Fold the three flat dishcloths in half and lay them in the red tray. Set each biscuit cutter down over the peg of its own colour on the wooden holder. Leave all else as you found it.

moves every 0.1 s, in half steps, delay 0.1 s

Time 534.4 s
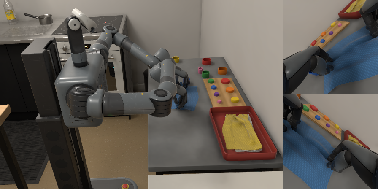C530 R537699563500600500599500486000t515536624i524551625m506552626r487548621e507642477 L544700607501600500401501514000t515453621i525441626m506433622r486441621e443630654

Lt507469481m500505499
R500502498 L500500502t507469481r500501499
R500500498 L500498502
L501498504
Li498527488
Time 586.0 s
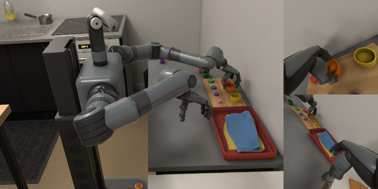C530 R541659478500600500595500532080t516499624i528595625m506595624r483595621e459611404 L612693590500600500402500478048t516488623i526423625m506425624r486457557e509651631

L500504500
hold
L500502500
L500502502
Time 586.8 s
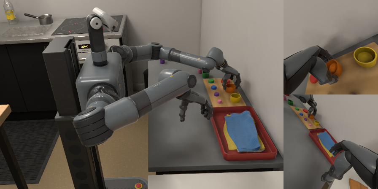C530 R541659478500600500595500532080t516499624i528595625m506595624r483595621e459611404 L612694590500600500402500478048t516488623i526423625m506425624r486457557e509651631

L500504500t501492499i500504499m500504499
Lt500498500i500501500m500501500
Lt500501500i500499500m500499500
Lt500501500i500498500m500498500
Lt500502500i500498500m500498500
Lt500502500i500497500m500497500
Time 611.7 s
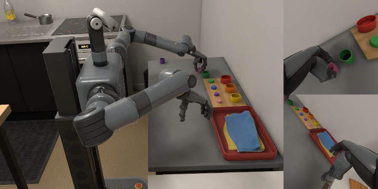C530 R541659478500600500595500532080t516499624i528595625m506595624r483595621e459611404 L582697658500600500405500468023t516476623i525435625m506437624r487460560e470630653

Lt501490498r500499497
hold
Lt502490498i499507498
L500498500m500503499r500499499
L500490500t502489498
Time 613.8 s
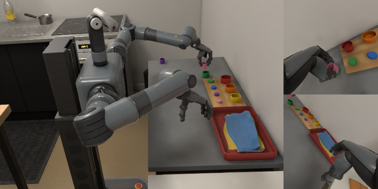C530 R541659478500600500595500532080t516499624i528595625m506595624r483595621e459611404 L585677629500600501403500476023t517475623i525435625m506437624r486457556e474629652

L508498428500506500500e526516496
L508498428
L506498428498504500500
L507500430498506500500
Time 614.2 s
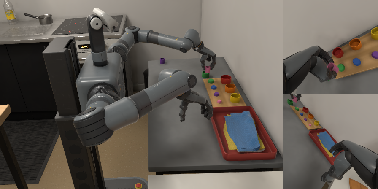C530 R541659478500600500595500532080t516499624i528595625m506595624r483595621e459611404 L586676615500600501402500479023t517475623i525436625m506437624r486457556e481633651

L507500430500508500500
L509502430500506500500
L509504430500506500500
L506504428500506500500
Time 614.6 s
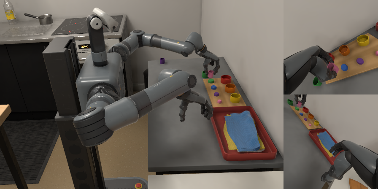C530 R541659478500600500595500532080t516499624i528595625m506595624r483595621e459611404 L588677598500600500401500484023t517475623i525436625m506437624r486457556e489639647

L506504428500506500500
L507506430500506500500e539518477
L507506432500506500500e539516475
L508506436e538516473
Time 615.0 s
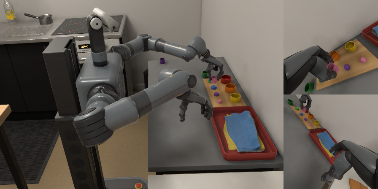C530 R541659478500600500595500532080t516499624i528595625m506595624r483595621e459611404 L589678585500600501401500488023t517475623i525436625m506437624r486457556e498643642

L507508442500504498500e534514474
L506508448500506498500
L505510455
L504510461498502500500
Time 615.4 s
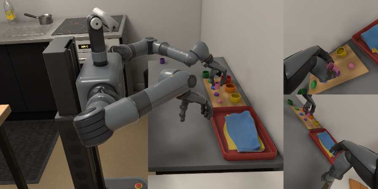C530 R541659478500600500595500532080t516499624i528595625m506595624r483595621e459611404 L590680571500600500400500492023t517475623i525436625m506437624r486457556e504646637

L502512465500502500500
L501518471500502500500
L502520475
L503520481
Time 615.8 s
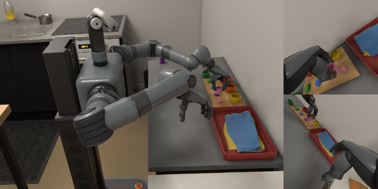C530 R541659478500600500595500532080t516499624i528595625m506595624r483595621e459611404 L590683565500600500400500493023t517475623i525436625m506437624r486457556e507649633

L501518484
L500514488
L501508492
hold
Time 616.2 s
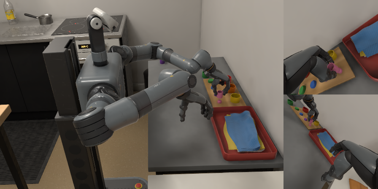C530 R541659478500600500595500532080t516499624i528595625m506595624r483595621e459611404 L591686562500600500400500493023t517475623i525436625m506437624r486457556e509651631

hold
hold
L500502500
L502506498
L501510496
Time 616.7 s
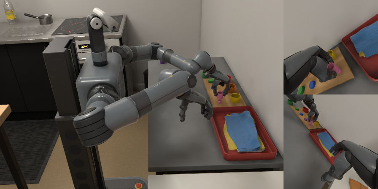C530 R541659478500600500595500532080t516499624i528595625m506595624r483595621e459611404 L591687562500600500400500493023t517475623i525436625m506437624r486457556e509651631

L501512496
L501510496
L500506498
hold
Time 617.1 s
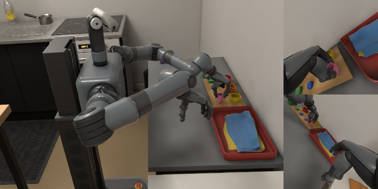C530 R541659478500600500595500532080t516499624i528595625m506595624r483595621e459611404 L591689561500600500400500493023t517475623i525436625m506437624r486457556e509652630

L500502500
hold
L500500500
hold
L498502500
L498504502
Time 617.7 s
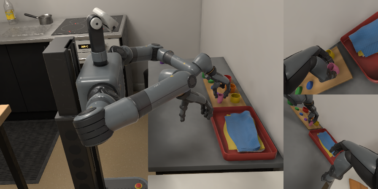C530 R541659478500600500595500532080t516499624i528595625m506595624r483595621e459611404 L591689561500600500400500493023t517475623i525436625m506437624r486457556e509653630

L500508502
L500508502
L500508500
L500506500
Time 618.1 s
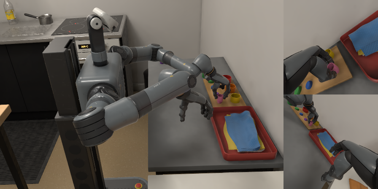C530 R541659478500600500595500532080t516499624i528595625m506595624r483595621e459611404 L591691561500600500400500493023t517475623i525436625m506437624r486457556e508653631

L500506500
L500506500
L500506500
L498506500
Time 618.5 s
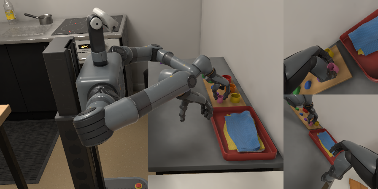C530 R541659478500600500595500532080t516499624i528595625m506595624r483595621e459611404 L591692561500600500400500493023t517475623i525436625m506437624r486457556e508654630

L498504500
L500504500
L500504500
hold
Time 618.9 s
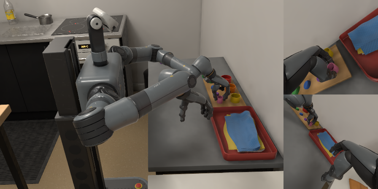C530 R541659478500600500595500532080t516499624i528595625m506595624r483595621e459611404 L591693561500600500400500493023t517475623i525436625m506437624r486457556e508654630

hold
L500502500
L500504500
hold
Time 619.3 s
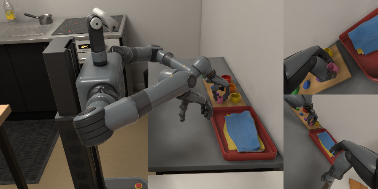C530 R541659478500600500595500532080t516499624i528595625m506595624r483595621e459611404 L591694561500600500400500493022t516475623i525436625m506437624r486457556e508654630

hold
L500500500
hold
hold
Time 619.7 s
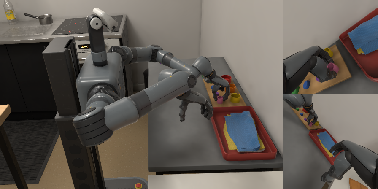C530 R541659478500600500595500532080t516499624i528595625m506595624r483595621e459611404 L591693561500600500400500493023t516475623i525436625m506437624r486457556e508654630

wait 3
Lt501494499i500504499m500501500
Lt500499500i500501500m500501500
Lt500501500i500499500m500499500
Lt500502500i500498500m500498500
Lt500502500i500497500m500497500
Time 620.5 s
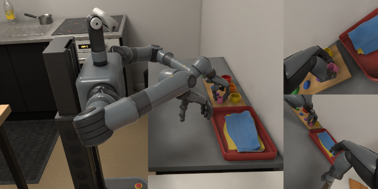C530 R541659478500600500595500532080t516499624i528595625m506595624r483595621e459611404 L591694561500600500400500493026t516477624i525434625m506436625r486457556e508654630

Lt500503500i500497500m500497500
Lt500506500i501491500m500490500r500501504
Lt501504500r500501505
Lt501502500r500501505
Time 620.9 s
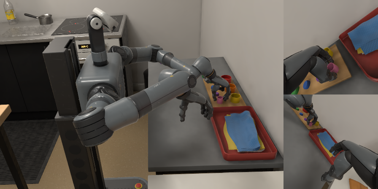C530 R541659478500600500595500532080t516499624i528595625m506595624r483595621e459611404 L591694561500600500400500493038t516482624i526427625m506428625r487458559e508654630

Lr500501506
Lt500499500r500501505
Li500501500r500501504
hold
